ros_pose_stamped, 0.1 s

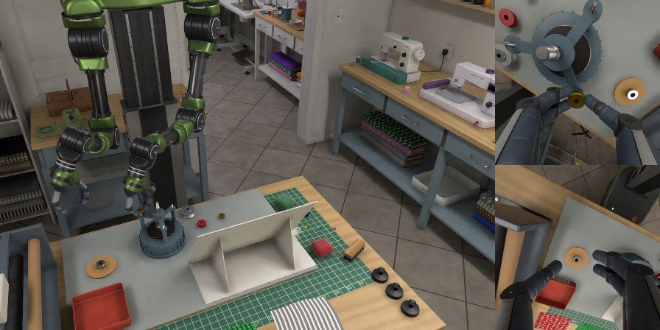R 451 -410 1085, -1 0 -100, -47 88 1, 45, tips 0 -32 145, 12 30 146, -12 30 146. L 478 -199 1011, 0 0 -100, 56 -83 0, 16, tips 0 18 145, 12 -15 146, -12 -16 146. Base. Camera 1696 -336 1971, -76 35 -55, 42 91 0
right_pose: {position: {x: 0.4511, y: -0.4103, z: 1.0850}, orientation: {x: 0.240, y: -0.971, z: -0.003, w: 0.004}}
right_gripper: {position: 0.0449}
right_thumb: {thumb_x: 0.0000, thumb_y: -0.0316, thumb_z: 0.1453}
right_index: {index_x: 0.0115, index_y: 0.0304, index_z: 0.1463}
right_middle: {middle_x: -0.0115, middle_y: 0.0304, middle_z: 0.1463}
left_pose: {position: {x: 0.4780, y: -0.1991, z: 1.0106}, orientation: {x: 0.957, y: 0.291, z: 0.001, w: 0.001}}
left_gripper: {position: 0.0160}
left_thumb: {thumb_x: 0.0000, thumb_y: 0.0176, thumb_z: 0.1448}
left_index: {index_x: 0.0115, index_y: -0.0151, index_z: 0.1464}
left_middle: {middle_x: -0.0115, middle_y: -0.0159, middle_z: 0.1462}
base: {forward: 0.0000, left: 0.0000, turn_left: 0.000}

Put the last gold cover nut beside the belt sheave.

right_pose: {position: {x: 0.4507, y: -0.4104, z: 1.0852}, orientation: {x: 0.240, y: -0.971, z: -0.003, w: 0.004}}
right_gripper: {position: 0.0452}
right_thumb: {thumb_x: 0.0000, thumb_y: -0.0318, thumb_z: 0.1453}
right_index: {index_x: 0.0115, index_y: 0.0305, index_z: 0.1460}
right_middle: {middle_x: -0.0115, middle_y: 0.0305, middle_z: 0.1460}
left_pose: {position: {x: 0.4780, y: -0.1993, z: 1.0109}, orientation: {x: 0.957, y: 0.290, z: 0.002, w: 0.001}}
left_gripper: {position: 0.0008}
left_thumb: {thumb_x: 0.0000, thumb_y: 0.0115, thumb_z: 0.1426}
left_index: {index_x: 0.0115, index_y: -0.0090, index_z: 0.1443}
left_middle: {middle_x: -0.0115, middle_y: -0.0098, middle_z: 0.1441}
base: {forward: 0.0001, left: -0.0002, turn_left: 0.000}
